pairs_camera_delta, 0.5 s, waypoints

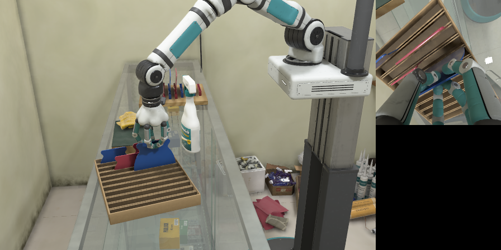R -114 65 1297, 0 89 46, 33 44 -84, 0, tips 0 -7 145, 23 -8 145, 6 7 143, -6 7 143, -25 -8 144. Base. Camera 696, -2 -92 -40

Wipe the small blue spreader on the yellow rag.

position x=-28 y=-109 z=-1 rotation rx=-7.0 ry=+7.6 rz=+18.5 grip=-1 thumb thumb_x=+0 thumb_y=+14 thumb_z=-9 index index_x=+1 index_y=+4 index_z=-1 middle middle_x=-9 middle_y=-9 middle_z=-8 ring ring_x=+9 ring_y=-9 ring_z=-8 little little_x=-2 little_y=+4 little_z=+0 | base forward=+0 left=+0 turn_left=+0.0
